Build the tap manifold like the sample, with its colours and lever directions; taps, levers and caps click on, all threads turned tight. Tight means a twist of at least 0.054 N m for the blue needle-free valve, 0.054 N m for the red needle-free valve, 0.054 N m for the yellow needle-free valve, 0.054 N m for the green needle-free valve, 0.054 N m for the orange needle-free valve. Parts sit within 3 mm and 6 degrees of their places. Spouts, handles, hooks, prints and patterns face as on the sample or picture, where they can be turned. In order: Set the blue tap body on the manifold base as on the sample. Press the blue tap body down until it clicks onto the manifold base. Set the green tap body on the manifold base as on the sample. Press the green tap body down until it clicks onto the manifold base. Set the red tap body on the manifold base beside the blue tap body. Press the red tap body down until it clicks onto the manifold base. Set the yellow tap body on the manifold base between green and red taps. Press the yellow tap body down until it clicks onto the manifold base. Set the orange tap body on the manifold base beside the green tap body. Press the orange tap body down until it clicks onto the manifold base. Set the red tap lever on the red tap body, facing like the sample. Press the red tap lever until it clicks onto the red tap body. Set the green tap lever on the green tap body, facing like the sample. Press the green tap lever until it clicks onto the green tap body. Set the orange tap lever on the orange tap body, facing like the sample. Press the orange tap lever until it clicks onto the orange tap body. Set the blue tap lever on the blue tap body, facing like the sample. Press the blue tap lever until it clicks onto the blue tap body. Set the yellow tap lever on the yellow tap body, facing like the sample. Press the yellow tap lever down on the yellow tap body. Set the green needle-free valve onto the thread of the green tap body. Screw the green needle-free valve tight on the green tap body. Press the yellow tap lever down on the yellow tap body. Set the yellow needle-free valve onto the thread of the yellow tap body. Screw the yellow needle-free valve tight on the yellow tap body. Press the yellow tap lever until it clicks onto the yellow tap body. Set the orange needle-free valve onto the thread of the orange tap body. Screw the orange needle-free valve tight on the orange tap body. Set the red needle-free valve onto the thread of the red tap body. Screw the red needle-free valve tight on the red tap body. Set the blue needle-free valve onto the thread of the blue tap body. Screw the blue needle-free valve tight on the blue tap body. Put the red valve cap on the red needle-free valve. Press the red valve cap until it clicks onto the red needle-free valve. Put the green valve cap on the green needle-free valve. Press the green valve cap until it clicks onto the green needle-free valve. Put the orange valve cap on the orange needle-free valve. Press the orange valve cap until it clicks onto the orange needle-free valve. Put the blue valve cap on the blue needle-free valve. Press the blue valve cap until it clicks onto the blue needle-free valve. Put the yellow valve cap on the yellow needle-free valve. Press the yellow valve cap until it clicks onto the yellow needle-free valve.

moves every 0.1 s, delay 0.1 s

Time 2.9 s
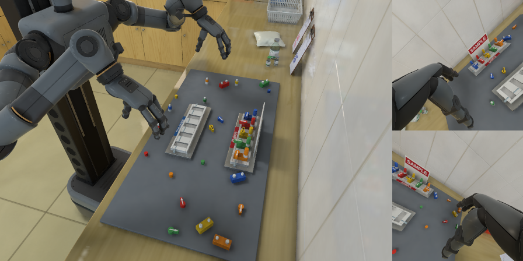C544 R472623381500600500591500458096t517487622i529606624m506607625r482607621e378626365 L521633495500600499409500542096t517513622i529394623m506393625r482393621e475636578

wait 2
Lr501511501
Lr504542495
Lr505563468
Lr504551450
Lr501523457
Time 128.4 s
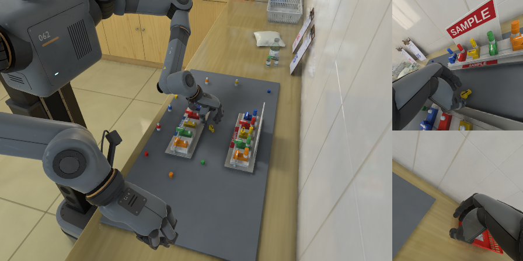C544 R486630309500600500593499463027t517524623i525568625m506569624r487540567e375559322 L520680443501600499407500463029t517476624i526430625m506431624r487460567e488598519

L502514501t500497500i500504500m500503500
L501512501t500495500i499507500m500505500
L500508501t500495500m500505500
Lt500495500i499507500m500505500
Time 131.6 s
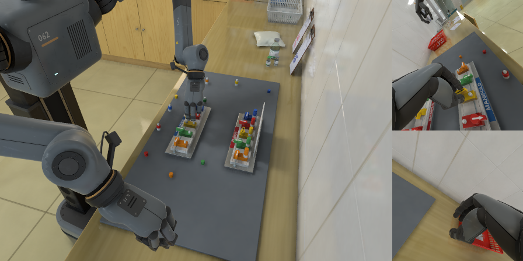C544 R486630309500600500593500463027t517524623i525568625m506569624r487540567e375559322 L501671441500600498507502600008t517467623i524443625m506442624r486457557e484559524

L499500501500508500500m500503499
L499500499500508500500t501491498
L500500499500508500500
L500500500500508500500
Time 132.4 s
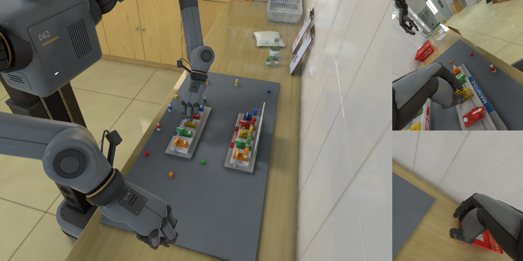C544 R486630310500600500593499463027t517524623i525568625m506569624r487540567e375559322 L500672443499600498531502595008t517467624i524443625m506442624r486457556e486558519

L497500500500541500500e511516484
L497501501500544500500t501490497i500506498m500504498e512520482
L498501501500545500500t501489497m500505498e511523482
L498500500500545500500t501488497i499507498e510525482
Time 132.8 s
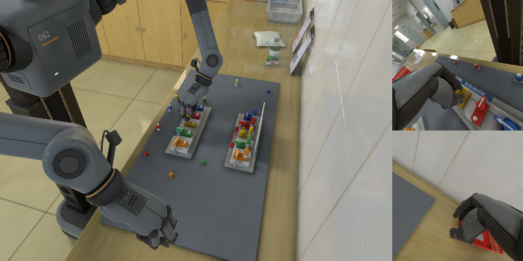C544 R486630309500600500593499463027t517524623i525568625m506569624r487540567e375559322 L498671442500600498576501565008t517467624i524443625m506442624r486457556e490564513

L497499500500544500500e509521478
L497499500500542500500
L498500499500535500500
L499499498500524500500
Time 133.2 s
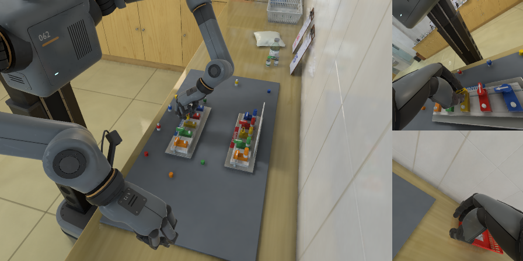C544 R486630309500600500593499463027t517524623i525568625m506569624r487540567e375559322 L497672443500600498600501506008t516467624i524443625m506441624r486457556e494572504

L499499499500513500500t502490497i500506498
L499500500500506500500t501492497i500505498m500504498
hold
hold
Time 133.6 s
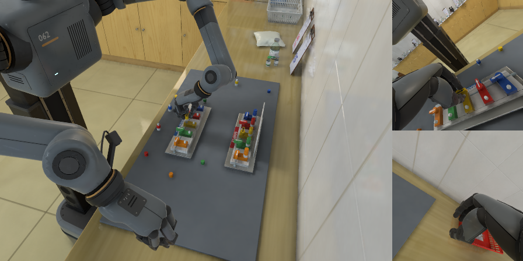C544 R486630309500600500593500463027t517524623i525568625m506569624r487540567e375559322 L497672442499600498598500481008t516467624i524443625m506442624r486457556e495572499

Lt501491498m500503499
L500501500500499500500
L499503500
L499505500
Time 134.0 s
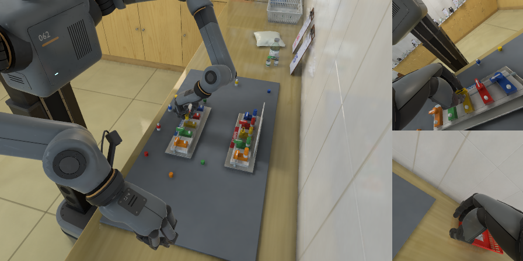C544 R486630309500600500593500463027t517524623i525568625m506569624r487540567e375559322 L497672442499600498598500481008t516467624i524443625m506442624r486457556e495572498

L500507500
L500507500499499500500
L500507500
L500506500500500500500
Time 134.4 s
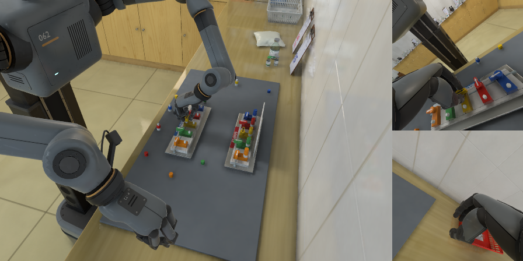C544 R486630309500600500593500463027t517524623i525568625m506569624r487540567e375559322 L497675442499600498598500482008t516467624i524443625m506441624r486457556e495574498

L500504500
L499503500
hold
L500500500
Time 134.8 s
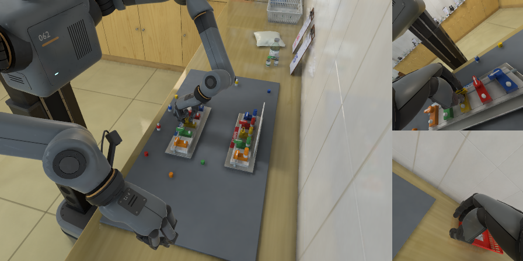C544 R486630309500600500593500463027t517524623i525568625m506569624r487540567e375559322 L497677442499600498598500482008t516467624i524443625m506441624r486457556e495575498

hold
hold
Lt501496499i500502499m500502499
Lt500501500i500501500m500501500
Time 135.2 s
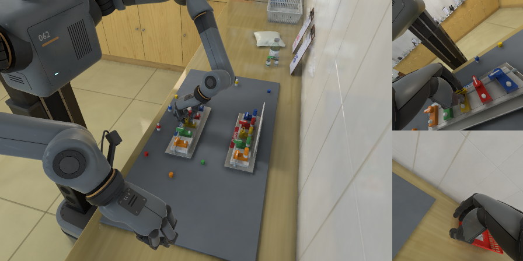C544 R486630309500600500593500463027t517524623i525568625m506569624r487540567e375559322 L497677442499600498598500482008t516467624i524443625m506441624r486457556e495575498

Li500499500m500499500
Lt500501500i500499500m500498500
Lt500502500i500498500m500497500
Lt500503500i500497500m500497500
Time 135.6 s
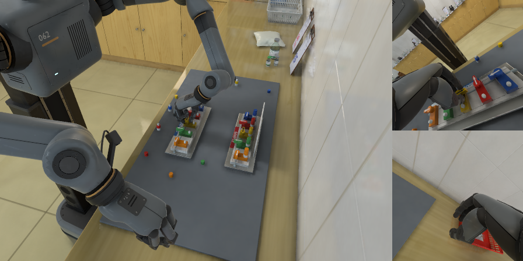C544 R486630309500600500593499463027t517524623i525568625m506569624r487540567e375559322 L497677442499600498598500482011t516469624i525441625m506440625r486457556e495575498

Lt500507500i501490500m500493500r500501504
Lt500504500i501492500r500503506
Lt500504500r500503507
Lt500504500r500501505
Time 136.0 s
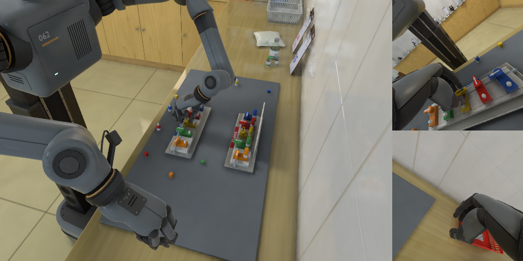C544 R486630309500600500593499463027t517524623i525568625m506569624r487540567e375559322 L496677442499600498598501482021t517472624i525433625m506434625r487459560e495575498

Lr500500504
Lt500504500
Lr500500502
Lt500505501
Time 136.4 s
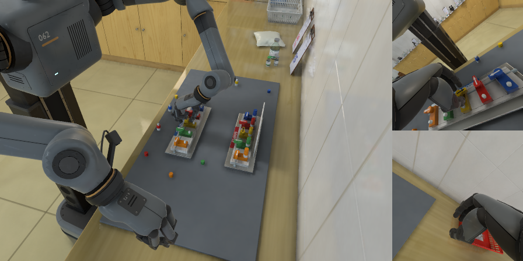C544 R486630309500600500593499463027t517524623i525568625m506569624r487540567e375559322 L496677442499600498598500482024t517473623i525432625m506432625r487460566e495575498

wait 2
Lt500498501i499506500m500505500
Lt500497500
Lt500496500i499506500m500505500
Lt500495500i499507500m500505500
Li499506500m500505500
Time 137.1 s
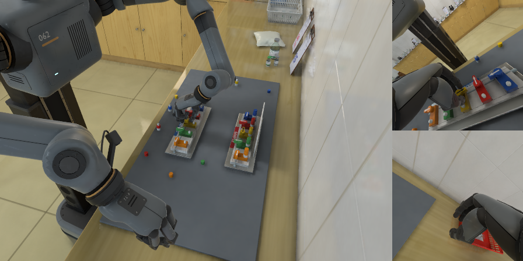C544 R486630309500600500593500463027t517524623i525568625m506569624r487540567e375559322 L497677442499600498598500482016t517470624i525438625m506437625r487460567e495575498

Lt500496500i499507499m500505500
Lt500499499i500503499m500501499
Lt500494498i500504498m500502498r500500499
Lt501490497i500505498m500503498r500500497
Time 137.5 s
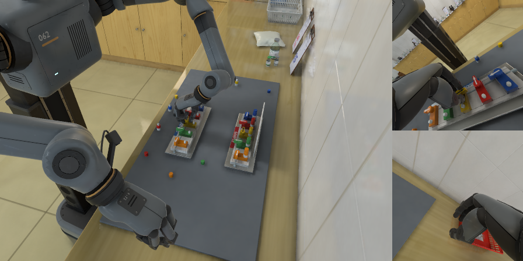C544 R486630309500600500593499463027t517524623i525568625m506569624r487540567e375559322 L497677442499600498598500482010t517469624i524443625m506441625r487460567e495575498

Lt501488497i500506498m500504498
Lr500500497
Lm500505498r500500497
Lr500500497
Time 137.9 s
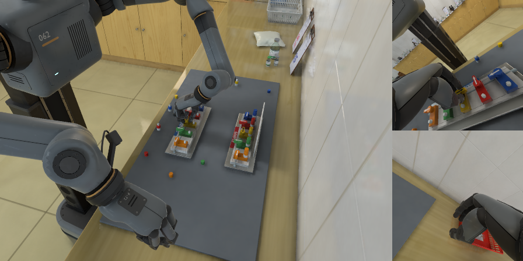C544 R486630309500600500593500463027t517524623i525568625m506569624r487540567e375559322 L497677442499600498598500482008t517466623i524443625m506441624r487460564e495575498

Lr500500497
hold
L500500500500501500500r500499497
L500500501499503501500
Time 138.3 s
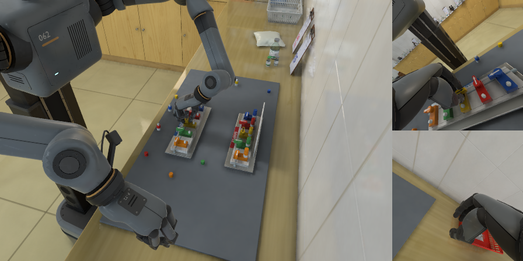C544 R486630309500600500593500463027t517524623i525568625m506569624r487540567e375559322 L497677442499600498598500482008t517466623i524443625m506441624r487460560e495575498

L500500501499504501500
L501501500499504501500r500499499
hold
hold
